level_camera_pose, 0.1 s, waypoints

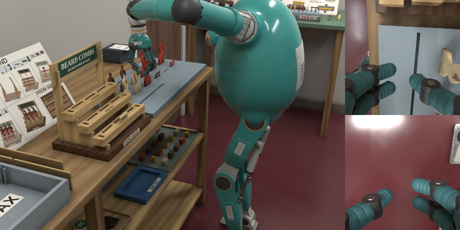R 472 1095 2162, -1 100 2, -38 2 -92, 21, tips 0 -20 146, 12 18 146, -12 18 146. L -120 555 1571, 6 100 -3, -92 7 39, 14, tips 0 16 145, 12 -15 147, -12 -15 147. Base. Camera 1586, 0 43 90, 100 1 0
R618774791499600502462502408021t500500500i500500500m500500500 L470639643506600497408507539014t500500500i500500500m500500500 B500500500

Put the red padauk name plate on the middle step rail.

R618774791500600502462502408021 L472639650509599496408510538015t500501500i500499500
